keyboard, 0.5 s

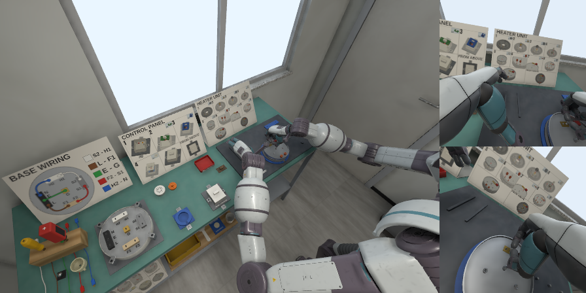R 363 974 827, 0 100 0, -59 0 81, 0, tips 24 45 134, 28 67 136, 9 54 86. L 188 905 712, 41 77 49, 77 0 -64, 119, tips 21 42 132, 30 -157 133, 6 -157 134. Base. Camera 1034, 3 78 63, 100 -3 0

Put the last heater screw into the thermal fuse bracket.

R> f5 L> x1
